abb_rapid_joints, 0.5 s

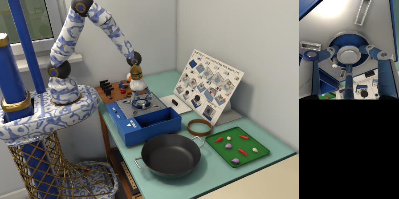R joints 32 25 11 124 -5 27 -48, 425 -136 84, 8 1 -100, 86 51 8, 53, tips 0 -35 146, 30 17 146, -29 17 147. Torso joints 524. Base. Camera 54 -1198 738, 32 81 -50, 92 -39 -5
MoveAbsJ [32.0,25.4,11.4,124.4,-5.2,26.6,-48.0], vmax, fine, tool0;
g_MoveTo 52.8;
Set_thumb [0.0,-35.0,146.2];
Set_index [29.9,17.0,146.2];
Set_middle [-29.2,16.9,146.5];
Set_torso [524.3];
Set_base [0.0,0.0,0.0];

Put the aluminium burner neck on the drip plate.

MoveAbsJ [31.9,25.2,11.4,124.5,-5.1,26.7,-47.8], vmax, fine, tool0;
g_MoveTo 59.5;
Set_thumb [0.0,-38.0,146.2];
Set_index [33.3,18.8,146.3];
Set_middle [-32.6,18.7,146.7];
Set_base [0.1,0.0,0.0];
